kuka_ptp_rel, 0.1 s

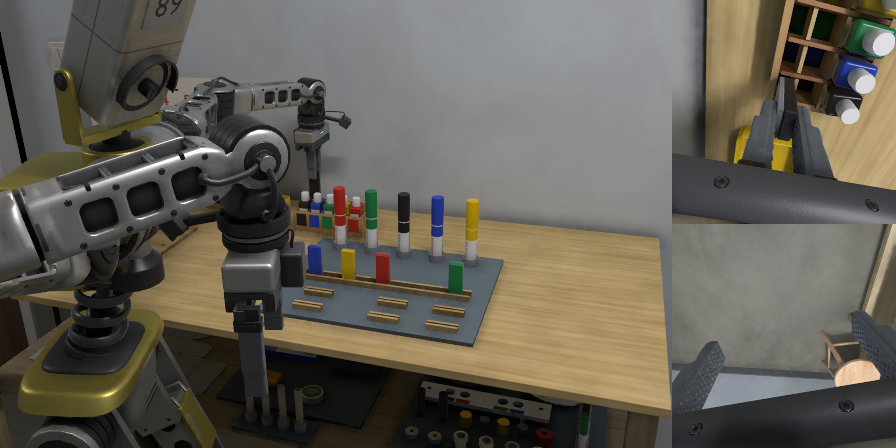R joints 9 110 12 120 118 -98 32, 301 -364 1127, 0 0 -100, 0 100 0, 110. L joints 68 91 -76 46 -84 84 -64, 250 741 944, 0 1 -100, -32 -95 -1, 15. Torso joints 425. Base. Camera 423 -987 1524, -7 92 -38, 100 6 -4

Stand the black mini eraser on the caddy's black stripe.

L: PTP_REL {A1 -0.47, A2 -0.10, A3 -0.44, A4 -0.10, A5 0.64, A6 -0.66, A7 -0.08}
L: GRIP(8.9)
